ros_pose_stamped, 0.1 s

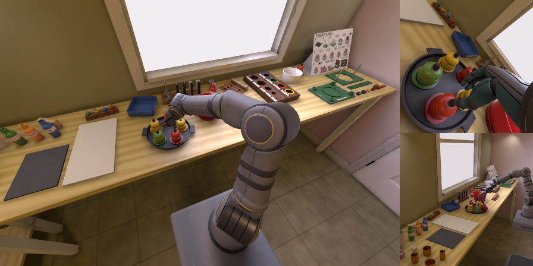R 522 72 100, 0 0 -100, 99 13 0, 28, tips 13 18 105, 20 59 105, 5 59 105. Base. Camera 12 131 613, 61 -24 -76, -36 -93 0
pose: {position: {x: 0.5219, y: 0.0718, z: 0.0996}, orientation: {x: -0.661, y: -0.751, z: 0.002, w: 0.001}}
gripper: {position: 0.0284}
thumb: {thumb_x: 0.0131, thumb_y: 0.0183, thumb_z: 0.1052}
index: {index_x: 0.0202, index_y: 0.0593, index_z: 0.1052}
middle: {middle_x: 0.0055, middle_y: 0.0594, middle_z: 0.1049}
base: {forward: 0.0000, left: 0.0000, turn_left: 0.000}

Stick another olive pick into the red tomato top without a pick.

pose: {position: {x: 0.5211, y: 0.0525, z: 0.1207}, orientation: {x: -0.672, y: -0.741, z: -0.001, w: -0.001}}
gripper: {position: 0.0293}
thumb: {thumb_x: 0.0131, thumb_y: 0.0174, thumb_z: 0.1053}
index: {index_x: 0.0201, index_y: 0.0593, index_z: 0.1052}
middle: {middle_x: 0.0054, middle_y: 0.0594, middle_z: 0.1048}
base: {forward: 0.0000, left: 0.0001, turn_left: 0.000}
